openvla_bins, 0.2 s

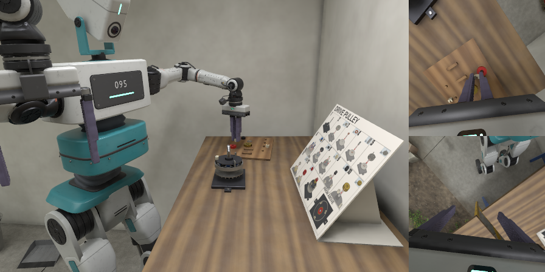R -267 52 455, 5 95 30, 82 -21 53, 128. L 154 12 1251, 5 95 30, -75 -16 64, 15. Camera 1273, -5 -95 -30

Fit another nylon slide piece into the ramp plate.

128 128 128 128 128 128 255 123 130 88 127 126 129 14
